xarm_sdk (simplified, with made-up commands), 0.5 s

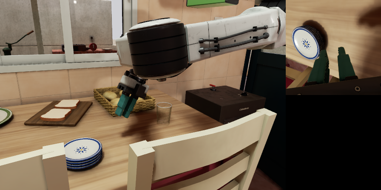R 678 253 118, 6 45 -89, -5 -89 -45, 21. Camera 157 609 386, 72 -62 -31, -65 -76 2
arm.set_servo_cartesian([677.7, 253.3, 117.5, -153.0, -2.0, -4.1])
arm.set_gripper_position(191)

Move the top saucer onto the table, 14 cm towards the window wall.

arm.set_servo_cartesian([670.8, 313.6, 86.8, -149.1, 0.1, -0.9])
